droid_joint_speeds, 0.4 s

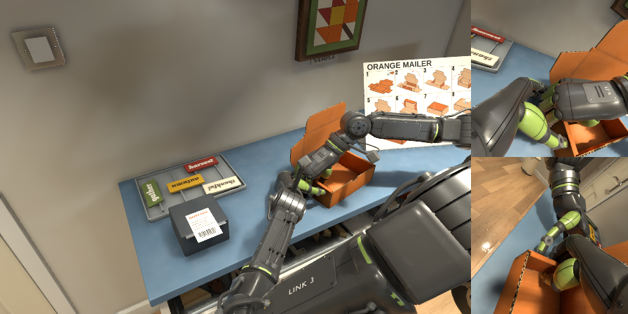R joints 54 18 -70 86 72 -58 -34, 461 56 22, 9 3 -100, 3 100 3, 7, tips 14 32 124, 21 52 125, 4 55 124, -13 59 121, -27 64 109. L joints 20 44 -48 110 24 -27 97, 472 71 49, 15 -86 -49, -97 -22 10, 96, tips 16 10 123, 21 -106 124, 4 -106 125, -13 -107 122, -28 -104 102. Torso joints 382. Base. Camera -55 514 620, 75 -33 -58, -42 -90 -4

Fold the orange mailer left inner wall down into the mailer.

[0.00, 0.00, 0.00, 0.00, 0.00, 0.00, 0.00, 1.00, 0.000, 0.000, 0.000, 0.000, 0.000, 0.000, 0.000, 0.000, 0.000, 0.000, 0.000, 0.000, 0.000, 0.000, 0.000, 0.00, 0.00, 0.00, 0.00, 0.00, 0.00, 0.00, 0.00, 0.000, 0.000, 0.000, 0.000, 0.000, 0.000, 0.000, 0.000, 0.000, 0.000, 0.000, 0.000, 0.000, 0.000, 0.000, 0.000, 0.000, 0.000, 0.000]
